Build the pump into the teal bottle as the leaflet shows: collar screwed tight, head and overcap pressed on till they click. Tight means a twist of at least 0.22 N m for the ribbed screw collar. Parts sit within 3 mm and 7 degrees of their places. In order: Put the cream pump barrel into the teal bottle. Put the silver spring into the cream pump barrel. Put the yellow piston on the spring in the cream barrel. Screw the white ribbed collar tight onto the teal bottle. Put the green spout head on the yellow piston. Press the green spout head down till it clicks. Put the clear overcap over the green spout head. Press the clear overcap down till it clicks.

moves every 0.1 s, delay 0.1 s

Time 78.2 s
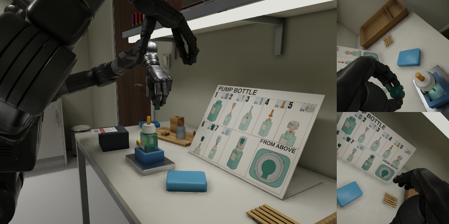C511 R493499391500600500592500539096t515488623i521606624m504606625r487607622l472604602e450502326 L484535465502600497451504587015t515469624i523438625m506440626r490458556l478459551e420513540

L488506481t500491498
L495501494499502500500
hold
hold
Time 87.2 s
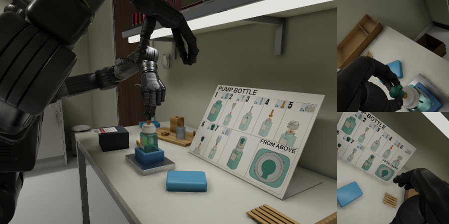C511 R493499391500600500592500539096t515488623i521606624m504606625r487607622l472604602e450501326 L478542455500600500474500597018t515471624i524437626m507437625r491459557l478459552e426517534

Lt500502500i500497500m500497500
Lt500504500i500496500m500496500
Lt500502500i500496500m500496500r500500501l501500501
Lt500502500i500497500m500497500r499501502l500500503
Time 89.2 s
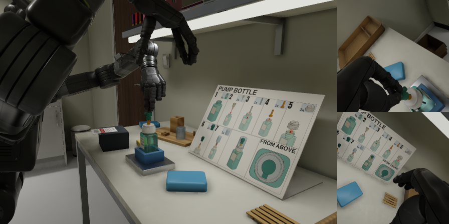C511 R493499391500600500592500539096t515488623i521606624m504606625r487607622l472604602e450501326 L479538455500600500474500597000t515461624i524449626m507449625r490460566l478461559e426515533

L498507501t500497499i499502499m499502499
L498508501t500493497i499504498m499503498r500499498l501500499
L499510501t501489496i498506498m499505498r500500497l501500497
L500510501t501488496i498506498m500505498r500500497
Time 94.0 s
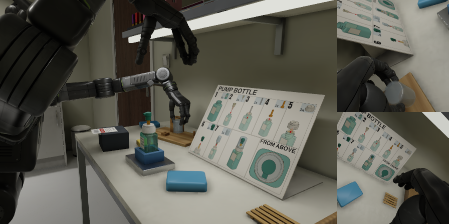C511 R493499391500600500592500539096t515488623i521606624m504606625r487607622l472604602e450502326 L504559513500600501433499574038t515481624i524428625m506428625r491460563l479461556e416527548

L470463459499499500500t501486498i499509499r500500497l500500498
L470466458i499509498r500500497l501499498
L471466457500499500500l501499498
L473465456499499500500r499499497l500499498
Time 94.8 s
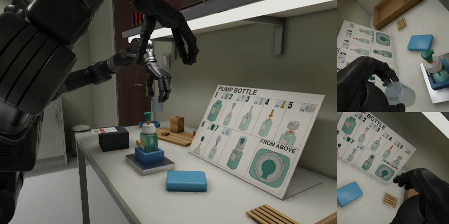C511 R492499391500600500592500539096t515488623i521606624m504606625r487607622l472604602e450502326 L483530476500600500431500572038t515481624i524429626m506429625r490459557l478459552e414508545

L486480449
L489494456r500498499l500500499
L491503465
L495505481
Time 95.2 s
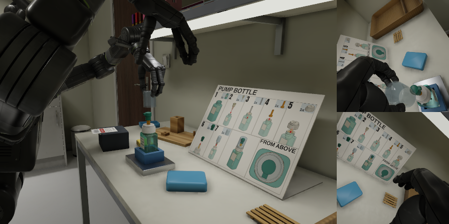C511 R493499391500600500592500539096t515488623i521606624m504606625r487607622l472604602e450502326 L479525458500600500430500571037t515481624i524428626m506428625r490457556l478458551e419503537

hold
hold
L498499501
L498501500
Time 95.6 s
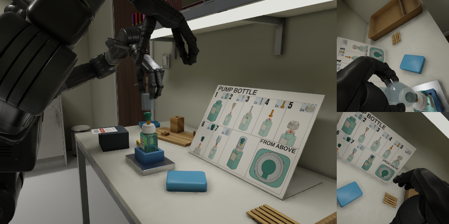C511 R493499391500600500592500539096t515488623i521606624m504606625r487607622l472604602e450501326 L478526455500600500430500571037t515481624i524428626m506428625r490457556l478458551e420503535

L499508500501500500500
L499517500501500501500e501504501
L499522500
L499523501
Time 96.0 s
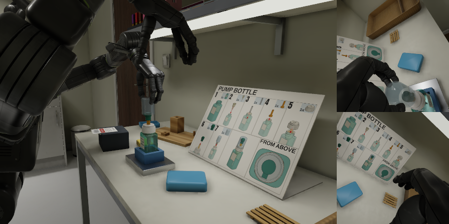C511 R493499391500600500592500539096t515488623i521606624m504606625r487607622l472604602e450502326 L478532455499600501430499571037t515481624i524428626m506428625r490457556l478458551e421504535

L498519501
L498513501
L499508500
L499506500
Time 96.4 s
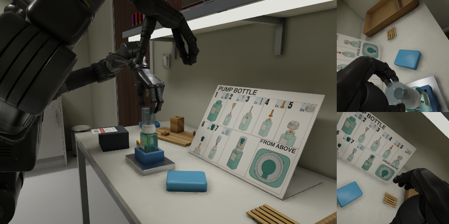C511 R493499391500600500592500539096t515488623i521606624m504606625r487607622l472604602e450501326 L478540455499600501430499571038t515481624i524428626m506428625r490457556l478458551e421508537

L499504500
L499503501t501489498i499506499m500504499
Lt500496500i500502500m500501500
Lt500501500i500499500m500499500
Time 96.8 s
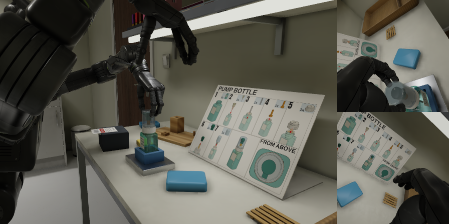C511 R493499391500600500592500539096t515488623i521606624m504606625r487607622l472604602e450501326 L479541455499600501430499571039t515482624i524428626m506428625r490457556l478458551e421509537

Lt500501500i500499500m500499500
Lt500501500i500498500m500498500
Lt500502500i500498500m500497500
Lt500505500i500493500m500494500r500501501l500501501
Lt500504500m500494500r500501502
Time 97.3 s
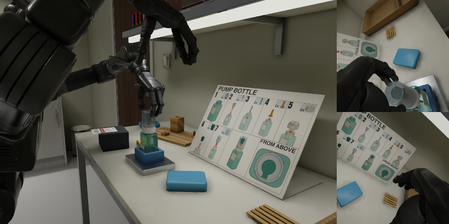C511 R493499391500600500592500539096t515488623i521606624m504606625r487607622l472604602e450502326 L479541455499600501430499571044t515484624i524425626m506425625r490457556l478458551e421509537

Lt500501500r500502506l500501504
Lr500501504
L498498501i499500500r500503504l501501506
L498493501r500501505
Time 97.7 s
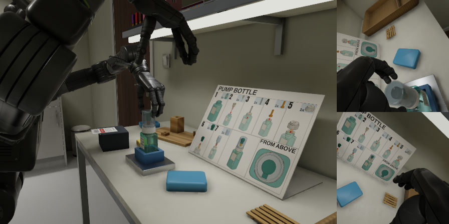C511 R493499391500600500592500539096t515488623i521606624m504606625r487607622l472604602e450501326 L478541455499600501430499571052t515487624i524419626m506420625r490459561l478460554e421509537

L498488501500500499500l501501504
L497485501500500498500
L497486502t500497500i500503500m500503500r500500501
Lt500495500i500505500m500505500
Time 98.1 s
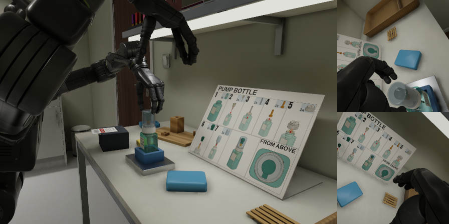C511 R493499391500600500592500539096t515488623i521606624m504606625r487607622l472604602e450501326 L478537455500600501430500571052t515487624i523420626m506420625r490460565l479461559e421508537

Lt500495500i500505500m500505500
Lt500496500i500506500m500505500
Lt500496500i500506500m500505500
Lt500496500i500506500m500505500
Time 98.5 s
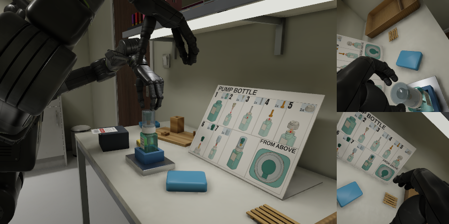C511 R493499391500600500592500539096t515488623i521606624m504606625r487607622l472604602e450501326 L478536456500600501430500571040t515481625i523427626m506426625r490460566l479461560e420507537

Lt500496500i500506500m500505500
Lt500496500i500507500m500505500
Lt500495500i500507500m500505500
Lt500495500i500507500m500505500
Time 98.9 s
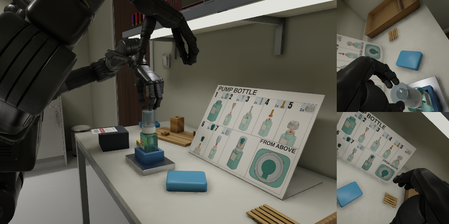C511 R493499391500600500592500539096t515488623i521606624m504606625r487607622l472604602e450501326 L478536456500600501430500571029t515477625i523434626m506432625r490460566l479461560e420507537

Lt500495500i500507500m500505500
Lt500495500i500507500m500505500
Lt500495500i500507499m500505500
Lt500495500i500507499m500505500
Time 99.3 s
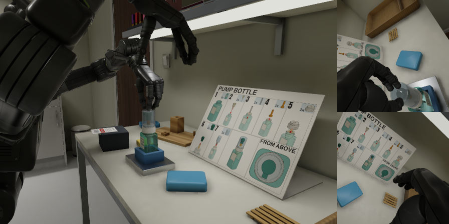C511 R493499391500600500592500539096t515488623i521606624m504606625r487607622l472604602e450501326 L478536456500600501430500571015t515471625i524443626m506438625r490460566l479461560e420507537

Lt499495500m500505500
Lt499494500m500505500
L499500501t500494500m500505500
L499502501t500494500m500505500
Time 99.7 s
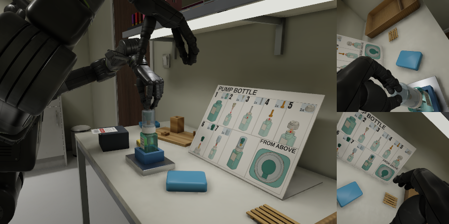C511 R493499391500600500592500539096t515488623i521606624m504606625r487607622l472604602e450501326 L478536456500600501430500571003t515465625i524449625m506445626r490460566l479461560e420507537

L499505500t500494499
L499508500i500502500m500502499
L500510500t501490497i499505499m500504498r500499498l500500498
L500513501t502485494i498507497m499506496r500500497l501500497
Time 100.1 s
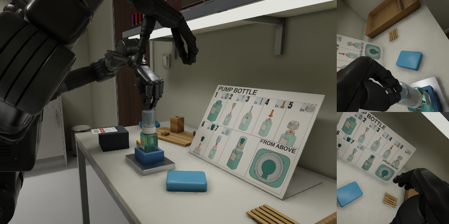C511 R492498391500600500592500539096t515488623i521606624m504606625r487607622l472604602e450501326 L478536456501600500430500571000t515460625i524449626m506449626r490460566l479461560e420507537

L501514500m499506497r500500497
L501515501t502486495m500506497r500500497l501499497
L501515501t502489496i499505498m500505498r500500497
L501516501t502487495m500506497r500500497l500500498
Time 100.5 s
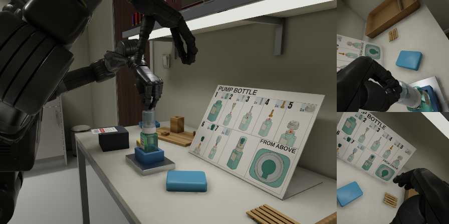C511 R492498391500600500592500539096t515488623i521606624m504606625r487607622l472604602e450502326 L477536456501600500430501571000t514458624i523451625m506451624r490460562l479461556e421508537

L502517500500500501500i498506498r500500497l500500498
Ll500500498
Lr499499498l500499498
Ll500499498
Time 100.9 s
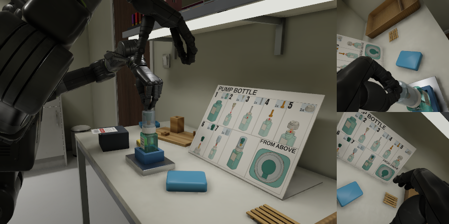C511 R492498391500600500592500539096t515488623i521606624m504606625r487607622l472604602e450502326 L477536456501600500430501571000t515458623i523452625m507451625r491460558l479460553e421508538

Lr500499498
L502515500r500499499l500499499
L502505500
L501494501t502487496i499505498m499505498
L495483506t501497499i500495500m500495500r500500501l500500501
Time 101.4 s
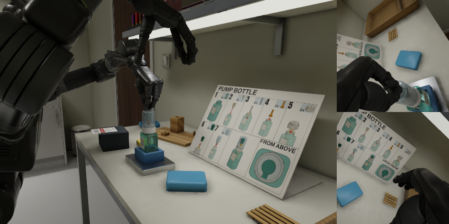C511 R492499391500600500592500539096t515488623i521606624m504606625r487607622l472604602e450502326 L478536456500600500430500571000t515458624i523451625m507451625r490459557l478459551e421508537

L485473515t500518502i502479502m501479502r500501504l500501503
L472473527t501528502i501469501m501471501r500501508l500501505
L463477536t500531500i500477500m499478500r500501507l500501504e469494531
L459485541t500519499i499484499m499484499e462499534
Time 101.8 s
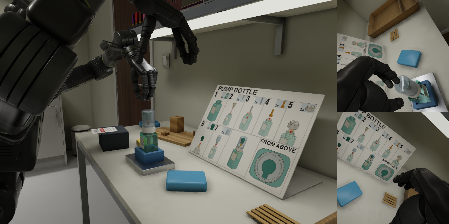C511 R493499391500600500592500539096t515488623i521606624m504606625r487607622l472604602e450501326 L471527463501600500430500571036t516478626i525426627m507427626r490460563l478460555e416505542

L460492540i499492499r500500502l500500502
L467496533
L476498524l500500502
L487499512l501501502
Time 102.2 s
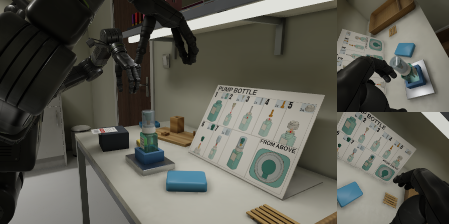C511 R492498391500600500592500539096t515488623i521606624m504606625r487607622l472604602e450502326 L456524478501600500430501571060t515491624i524416626m506416625r490460566l478460558e400506555

L494500504
hold
L499499501
hold
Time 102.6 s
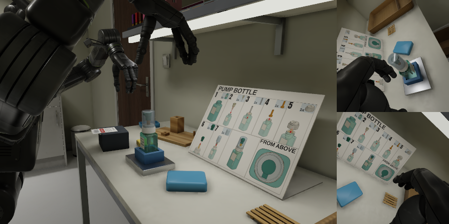C511 R493499391500600500592500539096t515488623i521606624m504606625r487607622l472604602e450502326 L454524480500600500430500571060t515491624i524415626m506416625r490460566l479461559e397507557

hold
hold
hold
hold
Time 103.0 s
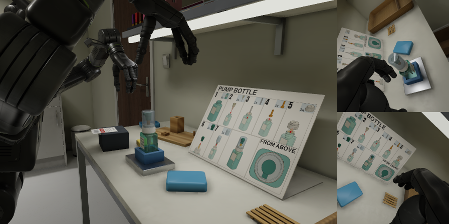C511 R493499391500600500592500539096t515488623i521606624m504606625r487607622l472604602e450502326 L454524480500600500430500571060t515491624i524415626m506416625r490460566l479461559e397507557

hold
hold
hold
hold
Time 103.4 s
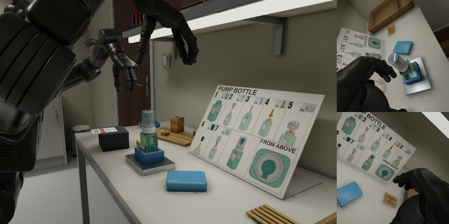C511 R493499391500600500592500539096t515488623i521606624m504606625r487607622l472604602e450502326 L454524480500600500430500571060t515491624i524415626m506416625r490460566l479461559e397507557

done
